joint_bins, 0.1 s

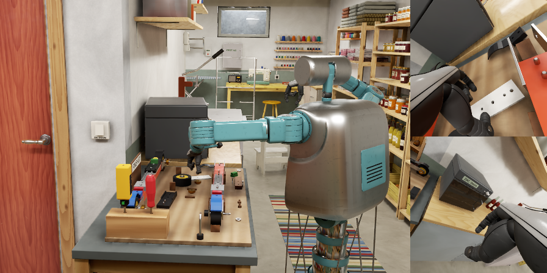R joints 123 76 -78 119 90 -78 31, 459 -308 1217, 17 5 -98, 95 26 18, 21, tips 15 22 125, 15 72 126, 6 44 74. L joints 94 55 -101 101 61 -46 42, 563 250 925, 0 0 -100, -96 29 0, 33, tips 15 -14 109, 15 -80 110, 7 -44 75. Torso joints 303. Base. Camera -854 1476 1495, 72 -66 -21, -67 -74 1

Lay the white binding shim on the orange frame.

128 128 128 128 128 128 128 57 128 128 128 128 128 128 128 128 128 127 128 128 128 127 129 129 87 128 128 128 128 128 128 128 128 128 128 128 128 128
